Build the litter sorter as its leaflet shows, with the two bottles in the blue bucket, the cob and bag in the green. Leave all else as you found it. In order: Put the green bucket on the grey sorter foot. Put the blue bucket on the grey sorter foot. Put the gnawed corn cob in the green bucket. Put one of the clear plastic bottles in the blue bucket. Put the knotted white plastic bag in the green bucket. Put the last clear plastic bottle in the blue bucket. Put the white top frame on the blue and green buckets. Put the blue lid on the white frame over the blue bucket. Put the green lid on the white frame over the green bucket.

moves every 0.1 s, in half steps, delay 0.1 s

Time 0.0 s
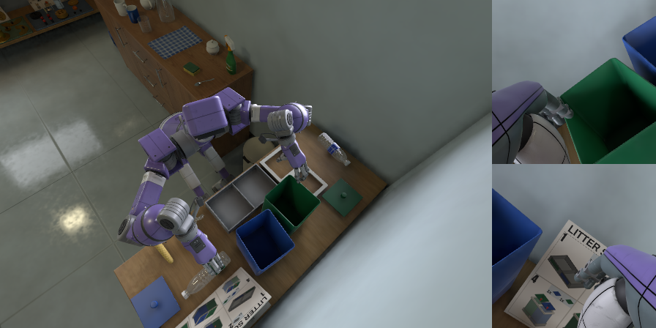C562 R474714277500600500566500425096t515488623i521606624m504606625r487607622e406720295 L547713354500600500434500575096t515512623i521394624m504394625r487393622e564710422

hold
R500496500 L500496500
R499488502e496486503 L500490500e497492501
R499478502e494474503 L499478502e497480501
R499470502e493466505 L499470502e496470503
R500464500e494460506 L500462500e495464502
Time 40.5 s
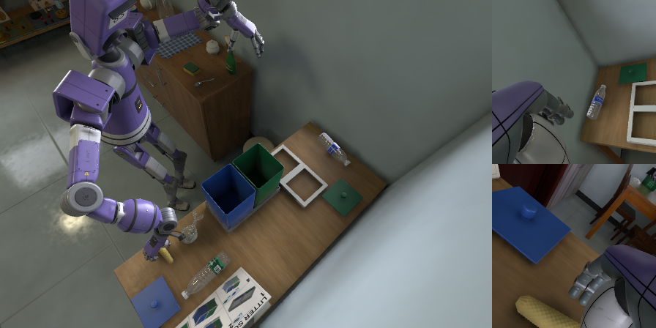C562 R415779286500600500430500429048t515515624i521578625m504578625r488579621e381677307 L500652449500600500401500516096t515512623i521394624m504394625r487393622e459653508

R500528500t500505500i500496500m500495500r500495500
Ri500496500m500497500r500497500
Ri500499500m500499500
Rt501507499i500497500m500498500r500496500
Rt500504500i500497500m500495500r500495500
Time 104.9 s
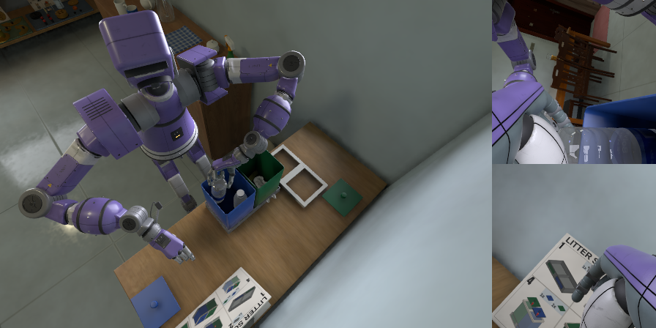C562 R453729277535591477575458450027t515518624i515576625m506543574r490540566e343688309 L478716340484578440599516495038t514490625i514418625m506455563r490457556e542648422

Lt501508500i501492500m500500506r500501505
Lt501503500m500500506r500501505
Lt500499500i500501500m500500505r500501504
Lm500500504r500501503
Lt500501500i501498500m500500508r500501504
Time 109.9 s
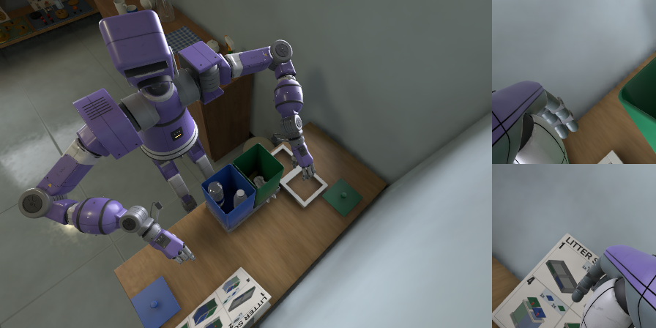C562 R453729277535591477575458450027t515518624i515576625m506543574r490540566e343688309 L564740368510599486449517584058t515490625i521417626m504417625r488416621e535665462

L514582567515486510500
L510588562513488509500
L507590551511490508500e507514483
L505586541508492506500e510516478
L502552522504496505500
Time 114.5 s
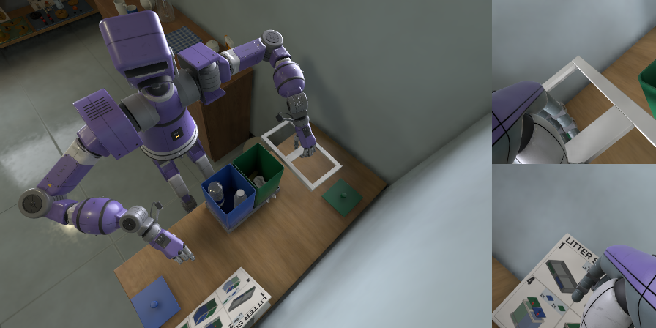C562 R453729277535591477575458450027t515518624i515576625m506543574r490540566e343688309 L563722384500600500449500586027t516474624i520432625m504433625r488434621e527663475

L482408488501538503500
L478412486501538503500
L473414483501538503500
L464418478501540503500t499468488
L457424475501540503500
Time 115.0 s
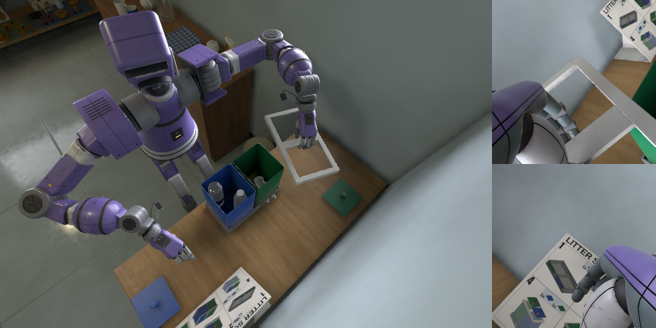C562 R453729277535591477575458450027t515518624i515576625m506543574r490540566e343688309 L556699381498600501481499598027t516474624i520432625m503433625r488434621e528661473

L447436472501538503500e520476470
L436448466501538503500e521472466
L429470462501538503500e520476463
L425492458501538503500e520480463
L422510459502538501500
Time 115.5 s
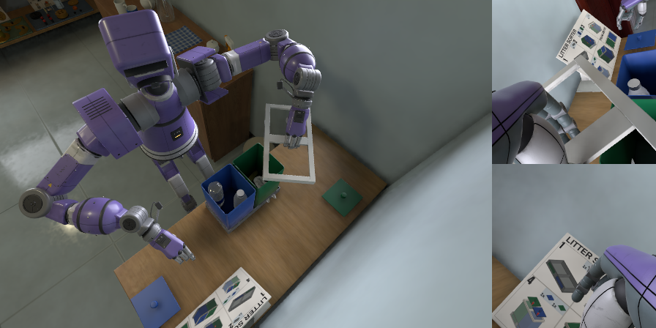C562 R453729277535591477575458450027t515518624i515576625m506543574r490540566e343689309 L540687372497600502517498598027t515474624i520432625m503433625r487434622e533655465

L426524461502536501500
L429536462501538503500
L433542464501538503500
L435548465501536503500
L435550465501536503500
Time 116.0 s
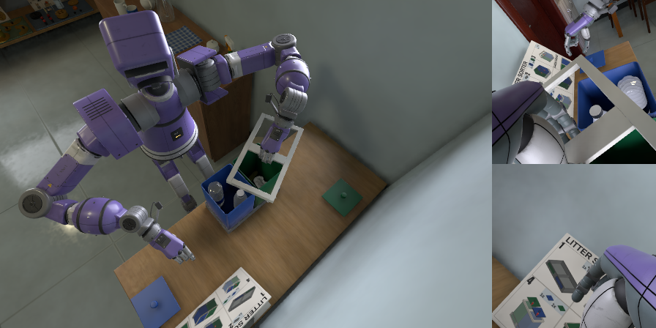C562 R453729277535591477575458450027t515518624i515576625m506543574r490540566e343688309 L521695361497600505550497586027t515474624i520432625m503433625r487434622e538652453

L435552465502538501500e516498432
L436552466502538501500e513500428
L440542468502536501500e511504429
L443532472502532501500e507504431
L466516482500518500500
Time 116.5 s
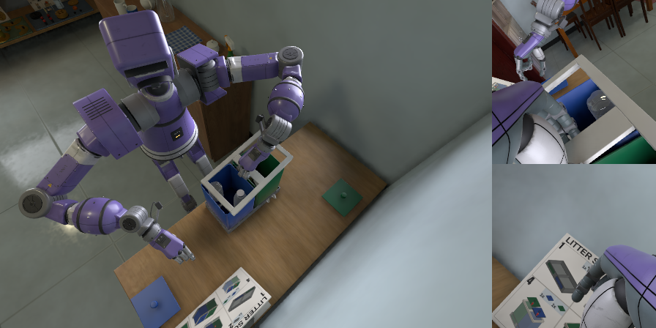C562 R453729277535591477575458450027t515518624i515576625m506543574r490540566e343688309 L504708352498600508576496564027t515474624i520432625m503433625r487434622e543653435

L488502493
hold
hold
L500516500
L499532502501500503500
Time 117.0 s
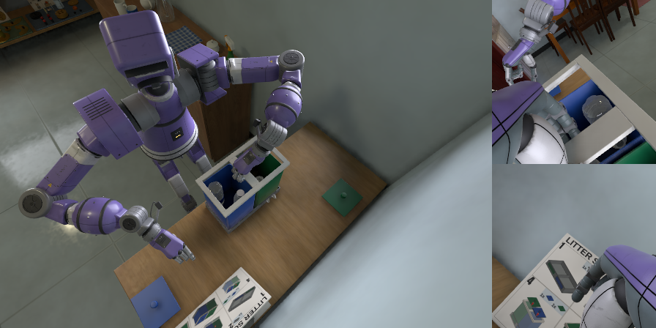C562 R453729277535591477575458450027t515518624i515576625m506543574r490540566e343688309 L501709351499600508580496561027t514474624i520432625m503433625r487433622e543653429

L500538504
L503536504
L505522507500498500500
L509508509
L509506509496500503500
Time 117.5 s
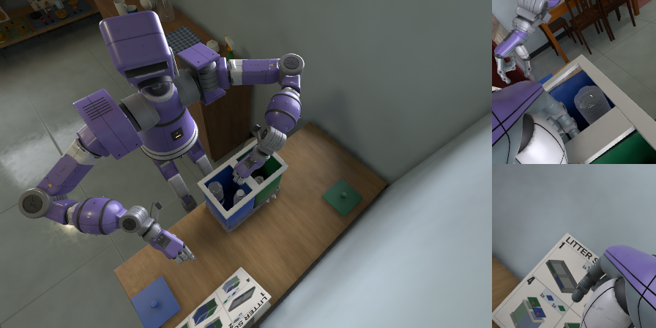C562 R453729277535591477575458450027t515518624i515576625m506543574r490540566e343688309 L502717352497600508579497561027t515474624i520432625m503433625r487433622e543657430

L506510506494500506500
L498508508
L491502509t502469488i500519494
L492498507
hold
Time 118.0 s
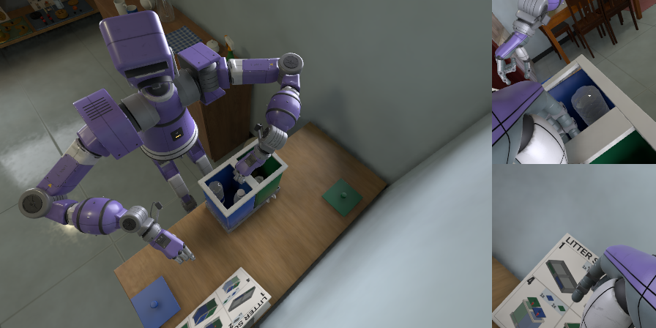C562 R453729277535591477575458450027t515518624i515576625m506543574r490540566e343688309 L502719354495600506579501561027t514474624i521432625m503433625r487433622e543659433

L498498504499500502500
hold
L497500501
hold
L496504503497500496500
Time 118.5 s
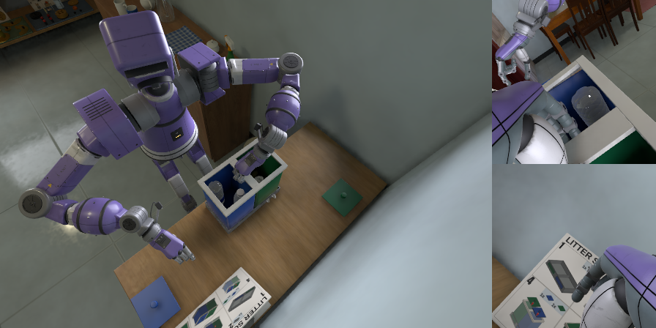C562 R453729277535591477575458450027t515518624i515576625m506543574r490540566e343688309 L501719354494600505579502561027t514474624i521432625m503433625r487433622e543659434

L495508504493500492500
L495508504493502492500
L496508500494502494500e499494502
L497508496497500496500
L498508495
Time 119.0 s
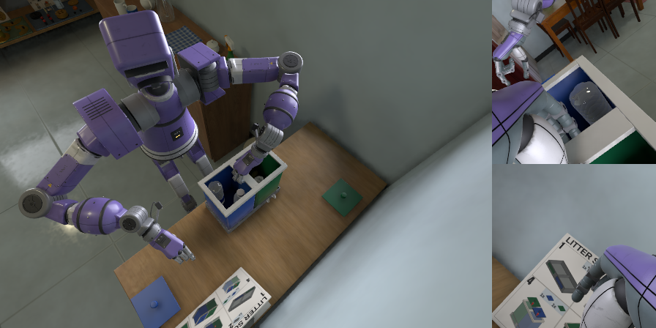C562 R453729277535591477575458450027t515518624i515576625m506543574r490540566e343688309 L501721354500600500579500561027t515474624i521432625m503433625r487434622e543659435

L497512496
L498512499
L500498500
hold
L500500500
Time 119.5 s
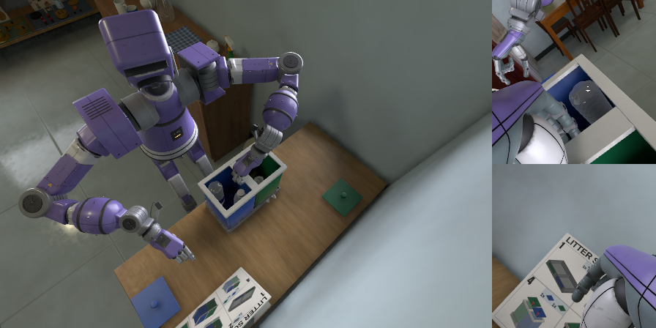C562 R453729277535591477575458450027t515518624i515576625m506543574r490540566e343688309 L501722353500600500579500561027t515475624i521432625m503433625r487434621e543659434

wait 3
L499500502t502477493i500513496m500506498r500503499
Lt500493498i500504499m500502499r500501500
Lt500501500i500499500m500499500r500499500
Lt500501500i500499500m500499500r500499500
Lt500501500i500498500m500498500r500498500
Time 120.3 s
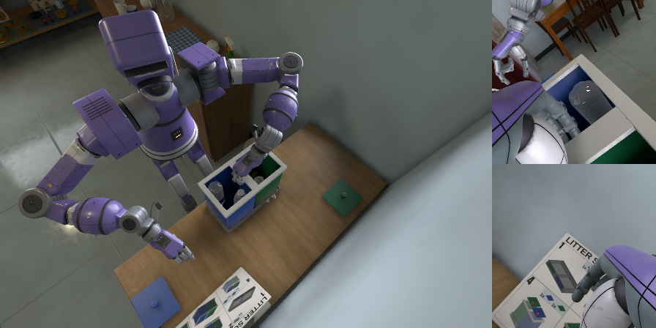C562 R453729277535591477575458450027t515518624i515576625m506543574r490540566e343688309 L501722353500600500579500561030t515477624i521431626m503432625r487433622e543659434

Lt500502500i500498500m500498500r500497500
Lt500506500i500494500m500494500r500493500
Lt500510500i500490500m501490500r500489500
Lt500507500i500493500
hold
Lm500499500
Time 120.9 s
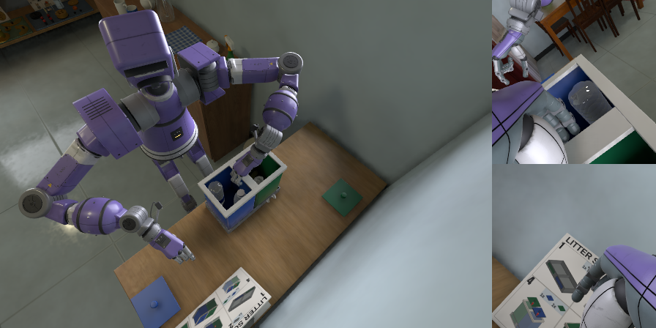C562 R453729277535591477575458450027t515518624i515576625m506543574r490540566e343688309 L501722354500600501579500561049t514486624i521421626m504422625r487422622e543659434

Lt501500500
L498496499
L498476499
L500456500
L502448501
L500452500
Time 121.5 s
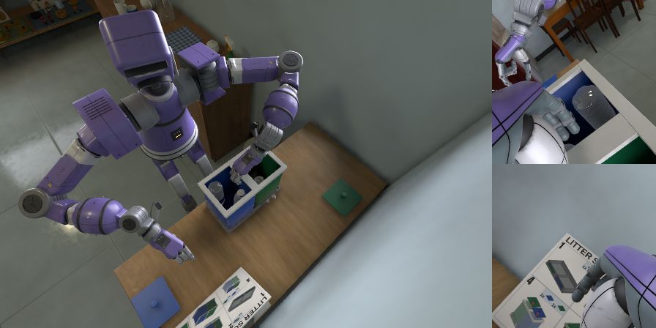C562 R453729277535591477575458450027t515518624i515576625m506543574r490540566e343688309 L501717353500600500579500561050t515486624i521421626m504420625r487420622e543657435

L500472500
hold
hold
R497504496t500499500i500501500 L504500500500498500500t500499500i500501500m500501500r500501500
R480520478504504505500t500497500i500502500e496496503 L532502504500488500500t500496500i500502500
